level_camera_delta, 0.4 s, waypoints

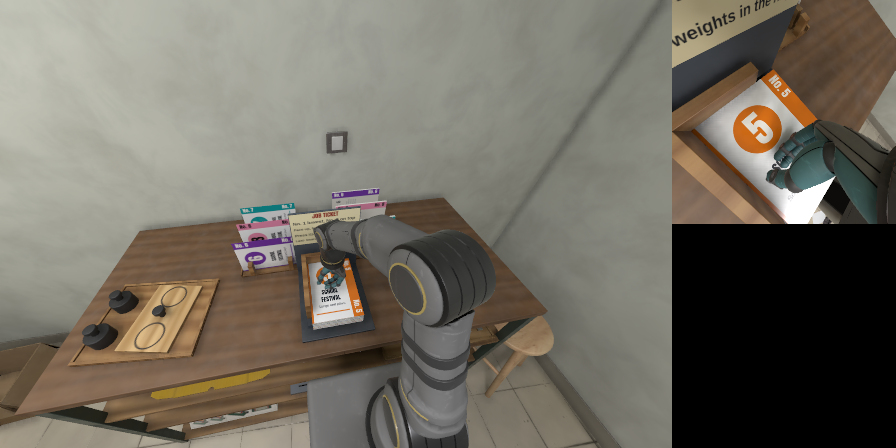R -37 593 388, -58 81 -10, 79 59 14, 13, tips 13 26 105, 18 52 105, 4 52 105. Base. Camera 695, 0 67 74, 100 0 0

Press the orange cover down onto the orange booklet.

R495522499500500497499t500500500i500500500m500500500 B500500500
